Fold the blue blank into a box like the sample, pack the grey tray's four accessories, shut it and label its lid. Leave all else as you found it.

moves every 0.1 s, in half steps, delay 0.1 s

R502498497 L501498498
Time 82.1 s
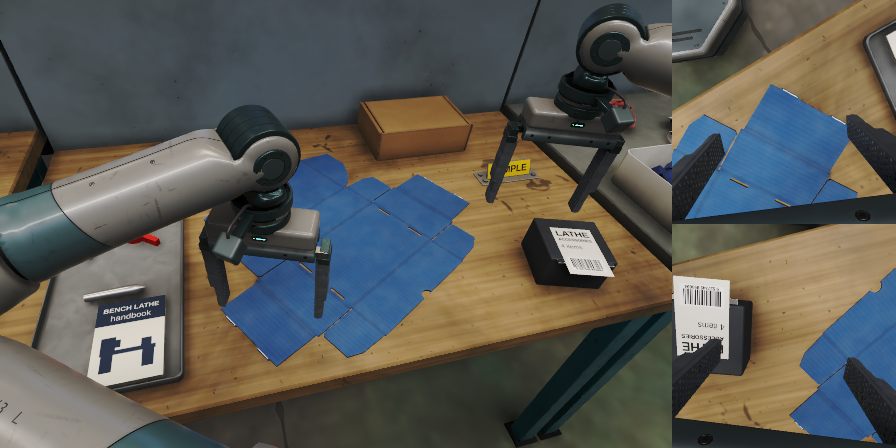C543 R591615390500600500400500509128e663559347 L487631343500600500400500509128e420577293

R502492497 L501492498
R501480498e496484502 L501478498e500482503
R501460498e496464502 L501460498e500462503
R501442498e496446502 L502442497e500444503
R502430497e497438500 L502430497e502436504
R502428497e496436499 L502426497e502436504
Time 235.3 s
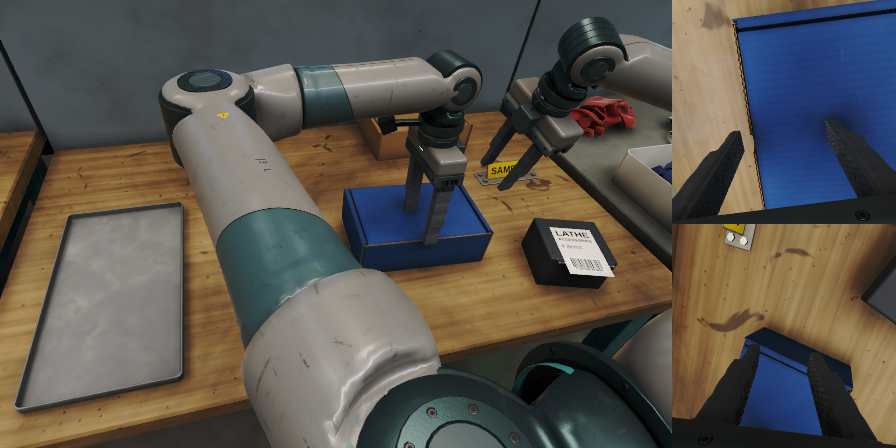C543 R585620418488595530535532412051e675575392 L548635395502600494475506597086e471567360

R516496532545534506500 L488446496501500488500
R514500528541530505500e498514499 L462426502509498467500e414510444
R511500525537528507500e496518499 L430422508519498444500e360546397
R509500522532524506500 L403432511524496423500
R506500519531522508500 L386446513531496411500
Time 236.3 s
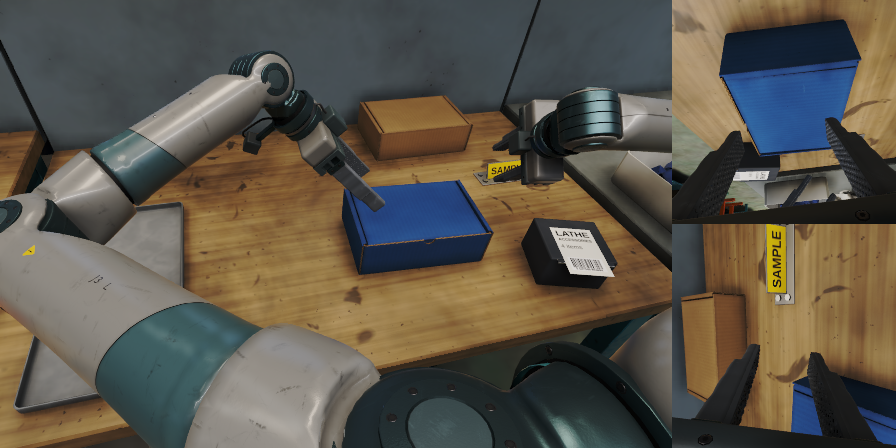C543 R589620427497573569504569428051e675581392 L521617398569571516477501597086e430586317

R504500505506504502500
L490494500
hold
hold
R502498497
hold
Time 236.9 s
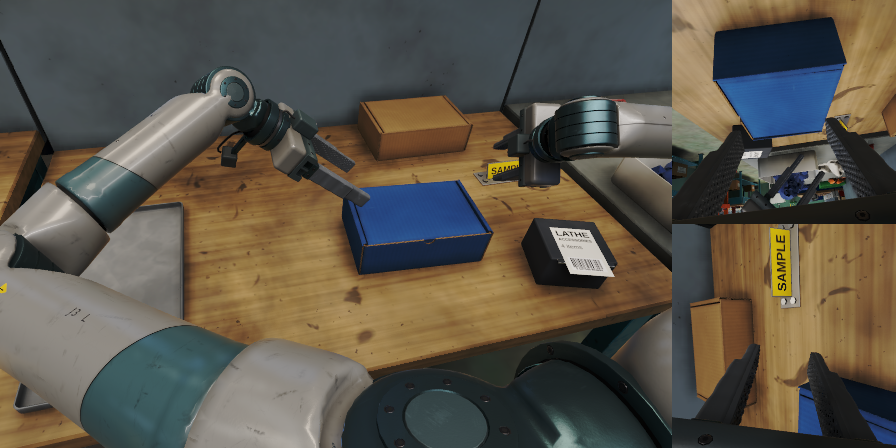C543 R589620428498571571502571429051e674582392 L518616399574564519475500597086e428589312

hold
hold
R504498498 L504498498
L506498499
hold
L504498498
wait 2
B499500500
B492499499
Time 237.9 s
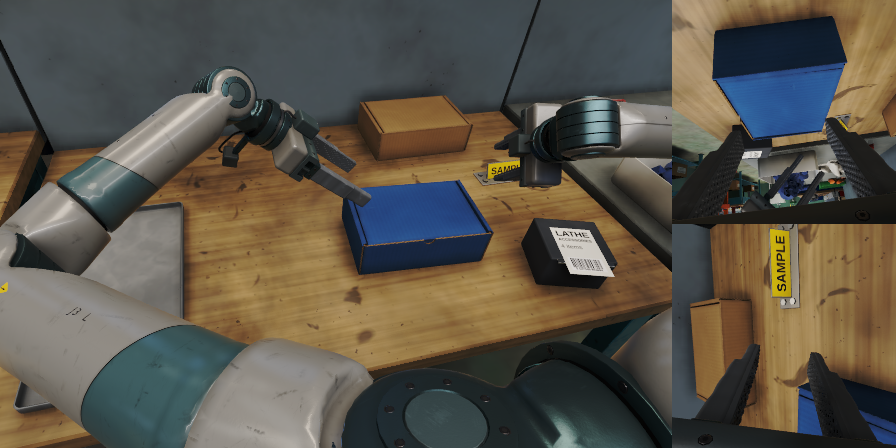C543 R590620428498571571502571429051e675582391 L518616399574564519475500597086e429589312

B479498497
L504496495500500500500 B466496495
B454495494
B445493493
B439493492
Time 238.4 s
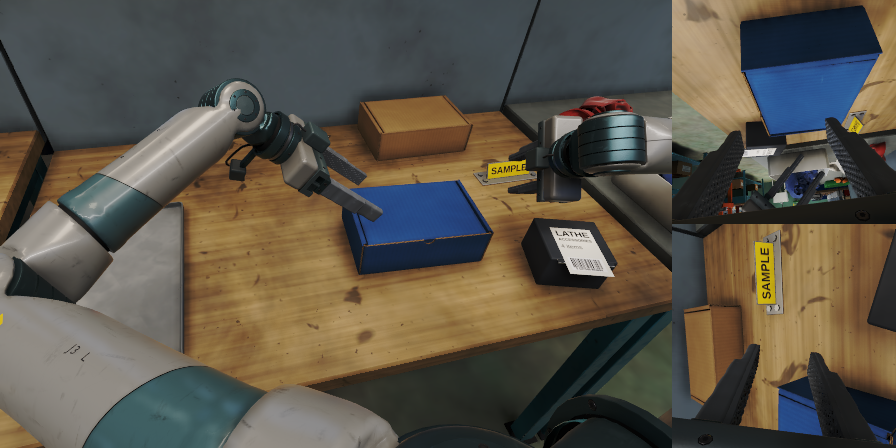C543 R597620413499571571501571429051e683582372 L525616385575564518477500597086e435589297

L501498498 B436493491
B435493491
B437493491
B443494492
B451495493
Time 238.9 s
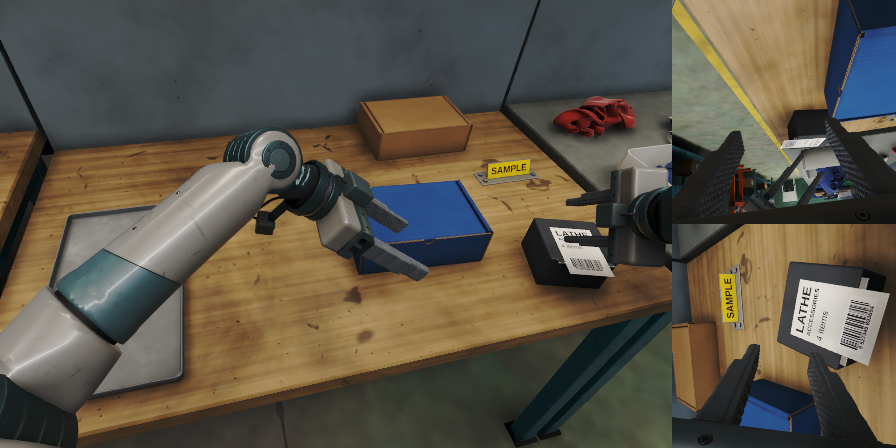C543 R613620380501571571499571429051e697582338 L540615355575564515480500598086e447589271

B461495494
L500502503 B472497496
B486498498
hold
hold
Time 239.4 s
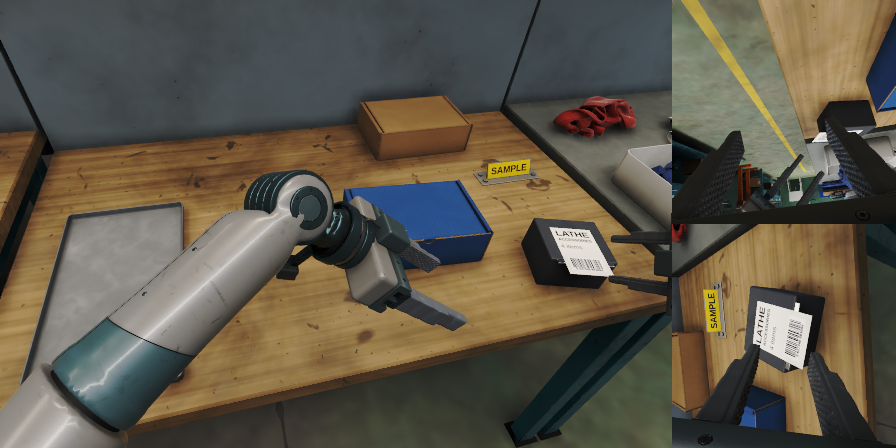C543 R620620365502571571498571429051e702582324 L547616341575564514481500598086e452589261

hold
hold
hold
hold
hold
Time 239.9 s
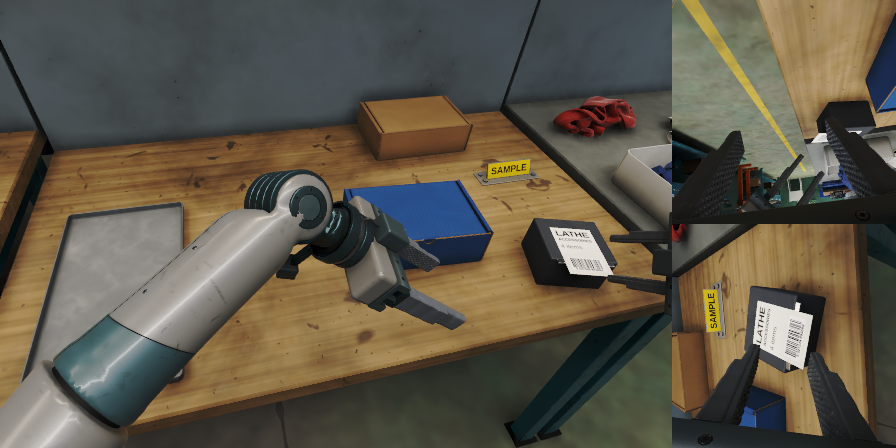C543 R620620366502571571498571429051e702582325 L547616341575564514481500598086e452589261

hold
hold
hold
R502516494507500500500
R503534492516500499500
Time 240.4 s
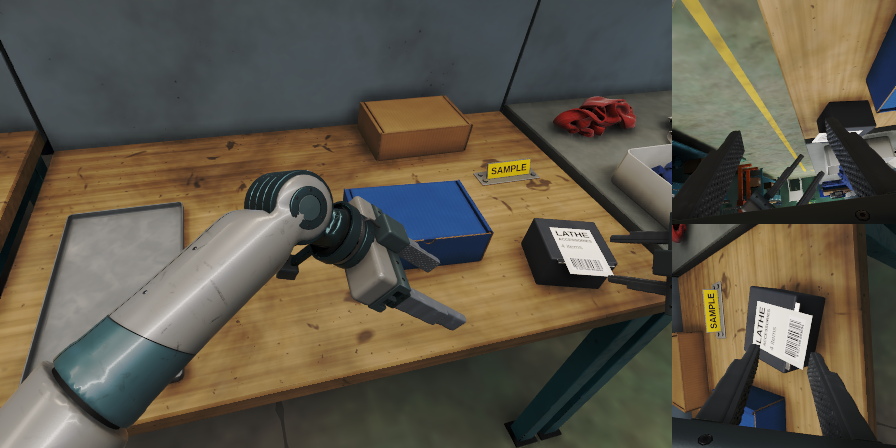C543 R620621366502570571498571430051e702582324 L547616341575564514481500598086e452589261

R503554490520500500500
R503560492520500500500
R501558496516500499500
R502548501
R502530501
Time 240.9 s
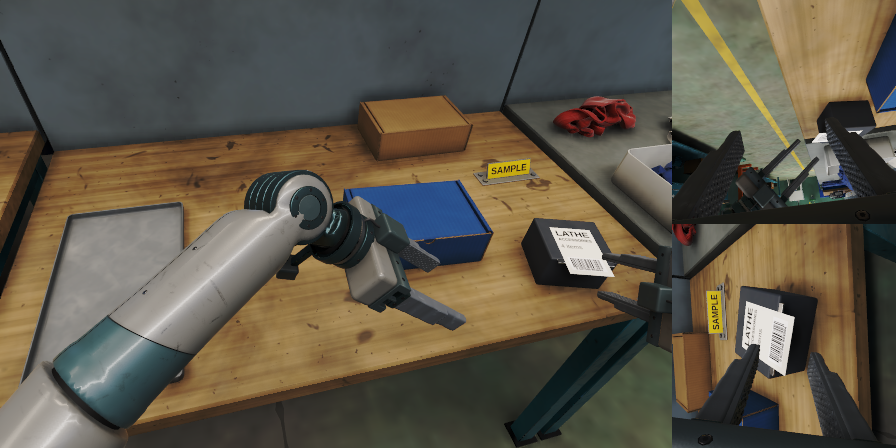C543 R620632365503562579498579438051e702591322 L547616341575564514481500598086e452589261

R502516501
hold
hold
hold
hold
R502508521500498500481 L501498498500500500460
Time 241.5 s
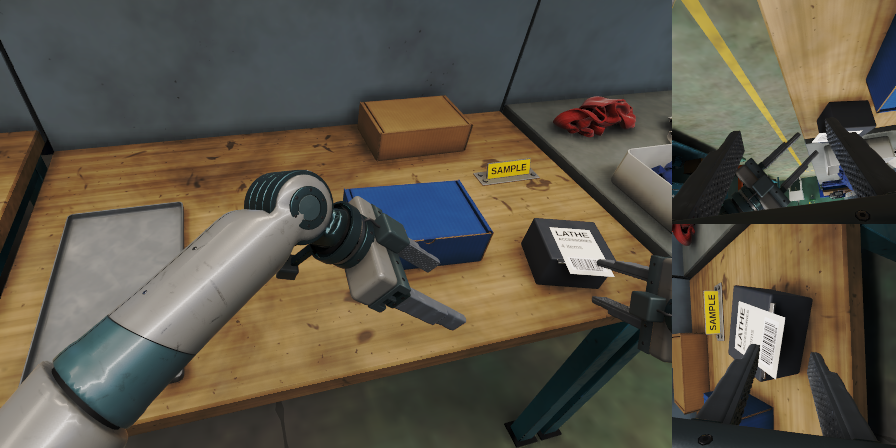C543 R620634365503562579498579439051e702593322 L547616341575564514481500598086e452589261

R502516544 L501498498500500500460
R503518557 L501498498500500500460
R504514555 L501498498500500500460
R503506537500500503500 L501498498500500500469
hold
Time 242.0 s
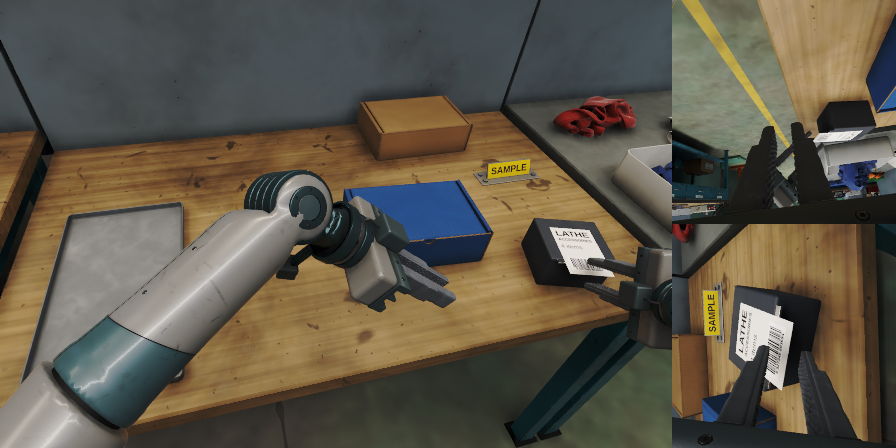C543 R620636374502562579499579438032e703593321 L547616341575564514481500598000e452589261

R502498507
hold
hold
hold
R501496498500500500468 L500498500
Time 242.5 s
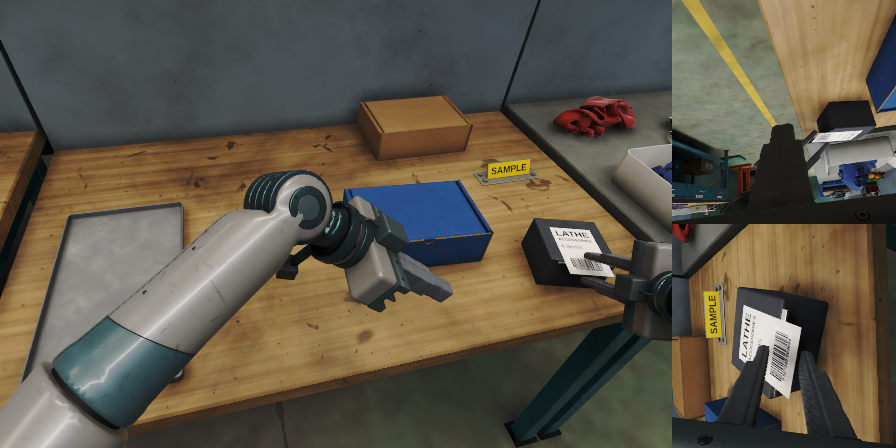C543 R620637375502562579498579438032e704593321 L547616341575564514481500598000e452589261

R501492498 L499498502
R501490498 L496498505
R501492498 L495498506
R500508493 L495500511
R499502494 L495498511
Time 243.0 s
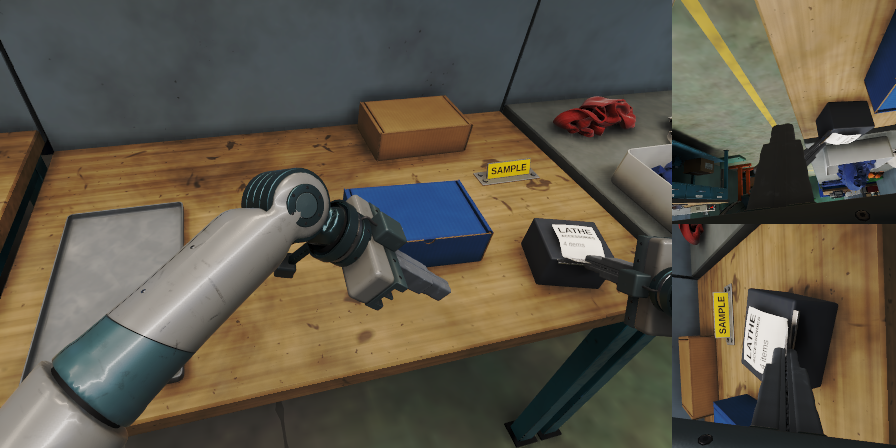C543 R620634376502560580498580441000e704592321 L546616342576564514481501598000e452589261

R500478497 L492496511502502501500
R500448500 L489496512
R498398499496496499500 L488496513
R490366493495488496500 L488496513
R467372481490462493500e521410508 L489498514
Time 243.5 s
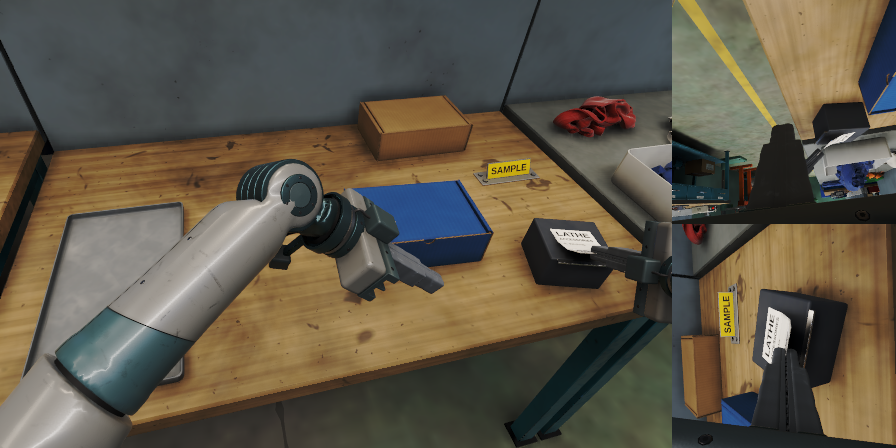C543 R620622376501562579500579438000e704585323 L544616345575564514482500598000e453589263

R442402467486432489500e542418494 L489498514500502500500
R424442462483408493500e567436477 L489498514
R418470460484396501500 L491498513
R418484460486392512500 L492498511
R421488462489392522500 L492498511
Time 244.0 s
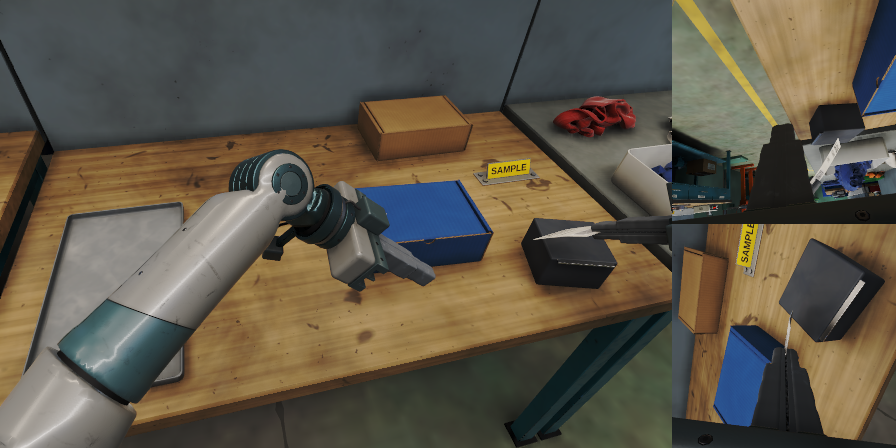C543 R607611370464570562537571440000e715573320 L541616348576564513483500599000e454589264

R429488465493402527500e560494462 L493498510
R437490471496412529500e539498474 L494498508
R443488476499422532500 L495498506
R445490480504428532500e498540496 L494500505
R443492480506430532500e475586504 L494500505
